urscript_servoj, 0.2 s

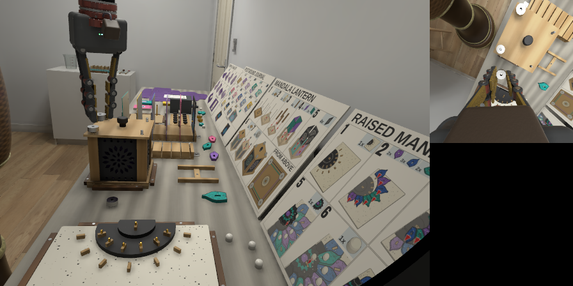R joints 1 14 40 94 6 36 -146, 524 9 208, -8 7 -99, 64 77 0, 22. Torso joints 413. Base. Camera 868 -490 359, -18 92 -34, 97 22 9
servoj([0.0172, 0.2465, 0.7046, 1.6408, 0.1086, 0.6323, -2.5523])
rq_move(213)
set_torso([0.413])
set_base([0.000, 0.000, 0.0000])

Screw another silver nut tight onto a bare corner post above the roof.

servoj([-0.0619, 0.3043, 0.6786, 1.5669, 0.0755, 0.6840, -2.7053])
rq_move(231)
set_base([0.000, 0.000, -0.0002])
